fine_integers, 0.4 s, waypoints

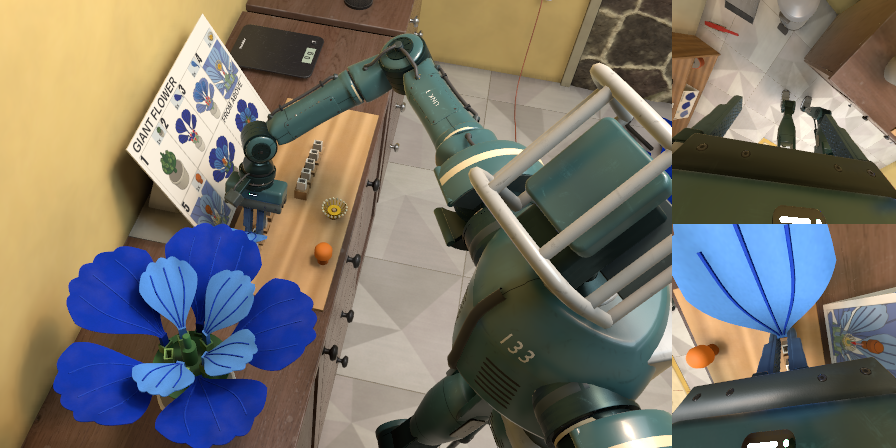R 372 -482 63, 11 22 -97, 90 -43 0, 11. L 407 235 298, 0 0 -100, 0 -100 0, 110. Base. Camera 467 447 1242, -17 -61 -78, -98 21 5
37243,-48237,6328,-25314,-15977,-3257,1118,40712,23475,29757,31413,4,21,11000,0,0,0

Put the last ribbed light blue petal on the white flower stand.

38185,-46246,19817,-26515,-14143,-3450,871,40709,23478,29757,31412,4,21,11000,-9,7,0
